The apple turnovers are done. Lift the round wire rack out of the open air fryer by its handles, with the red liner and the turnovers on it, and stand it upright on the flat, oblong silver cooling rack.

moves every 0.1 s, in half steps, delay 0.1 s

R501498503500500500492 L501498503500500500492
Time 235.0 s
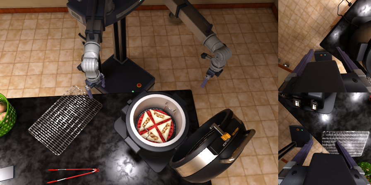C561 R448763389500600500435500424080e449700414 L602763409500600500435500424080e589700431

R504498493496500502500 L496498495497498498500
R508496481489502505483 L490498486492498494483
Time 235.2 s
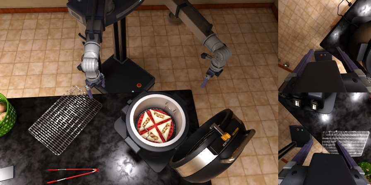C561 R449763389500600499435499424080e449700414 L601763409501600500435500424076e589700431

R513496463482502509500 L482496473485496490500
R519492450475502512475 L476494464477494487488
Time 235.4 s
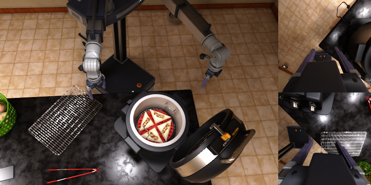C561 R450763385497600494434493425071e451700414 L600763406504600495436499423063e585700431

R527488438469502513500 L468488457471492486500
R536482432467502514484 L461484450468492483492
